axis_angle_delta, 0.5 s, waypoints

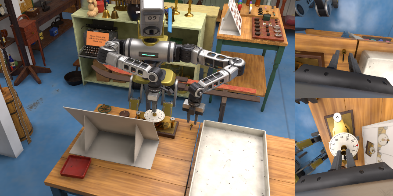R 424 92 134, 0 0 -100, 100 -6 0, 15. L 370 293 34, 0 0 -100, 22 97 0, 28. Base. Camera 1556 278 1049, -79 -16 -59, -19 98 0

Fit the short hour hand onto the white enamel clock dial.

right position: 0.0 0.0 -1.3; rotation: -0.80 0.60 -0.04 0.4; gripper: 0.0
left position: 0.0 0.0 -1.1
base: 0.0 0.0 0.0
